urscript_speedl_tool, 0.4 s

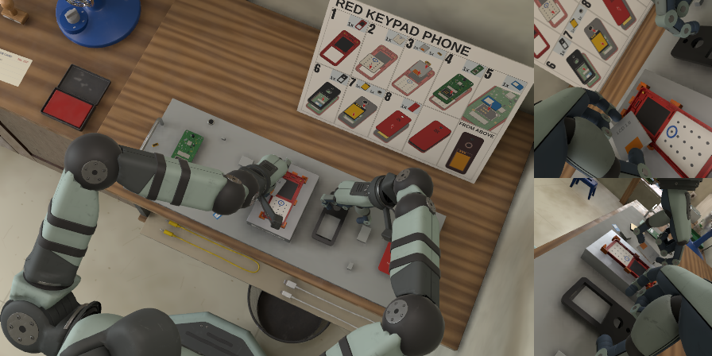R 148 1314 355, -9 97 -21, -91 1 43, 36, tips 13 6 94, 13 73 95, 5 36 62, -8 34 55. L 4 1320 423, -3 100 -3, -58 -4 -81, 25, tips 14 -14 91, 13 -65 91, 5 -38 54, -9 -35 48. Base. Camera 2201, -1 95 31, 100 1 0

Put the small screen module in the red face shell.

speedl(in_tool([0.000, -0.001, 0.000, 0.00, 0.00, 0.00]), a=5) # right
rq_move(141) # right
set_thumb([0.000, 0.000, 0.000]) # right
set_index([0.000, 0.000, 0.000]) # right
set_middle([0.000, 0.000, 0.000]) # right
set_ring([0.000, 0.000, 0.000]) # right
speedl(in_tool([0.060, -0.034, 0.025, 0.00, 0.01, -0.40]), a=5) # left
rq_move(225) # left
set_thumb([0.000, 0.000, 0.000]) # left
set_index([0.000, 0.000, 0.000]) # left
set_middle([0.000, 0.000, 0.000]) # left
set_ring([0.000, 0.000, 0.000]) # left
set_base([0.000, 0.000, 0.000])
